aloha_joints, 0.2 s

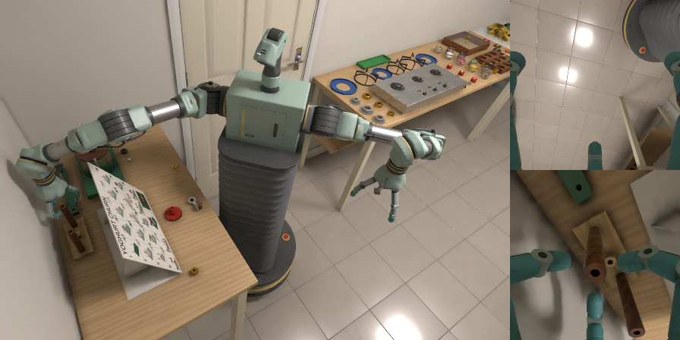R joints 105 25 128 55 28 77 15, 480 -624 134, -1 0 -100, 23 97 0, 50, tips 0 -34 135, 28 16 133, -28 16 133. L joints 134 97 -102 133 -138 156 -115, 241 441 286, 0 0 -100, 0 -100 0, 142, tips 0 82 147, 71 -41 147, -71 -41 147. Torso joints 430. Base. Camera 994 133 1113, -67 -11 -73, -23 97 7
[2.337, 1.690, -1.772, 2.326, -2.402, 2.726, -2.015, 1.00, 0.000, 0.082, 0.147, 0.071, -0.041, 0.147, -0.071, -0.041, 0.147, 1.838, 0.443, 2.226, 0.966, 0.495, 1.341, 0.260, 0.35, 0.000, -0.034, 0.135, 0.028, 0.016, 0.133, -0.028, 0.016, 0.133, 0.430, 0.000, 0.000, 0.000]

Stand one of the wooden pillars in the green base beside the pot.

[2.336, 1.690, -1.766, 2.325, -2.405, 2.734, -2.021, 1.00, 0.000, 0.082, 0.147, 0.071, -0.041, 0.147, -0.071, -0.041, 0.147, 1.786, 0.438, 2.216, 0.966, 0.570, 1.320, 0.242, 0.31, 0.000, -0.032, 0.133, 0.024, 0.014, 0.132, -0.024, 0.014, 0.132, 0.429, 0.000, 0.000, 0.000]
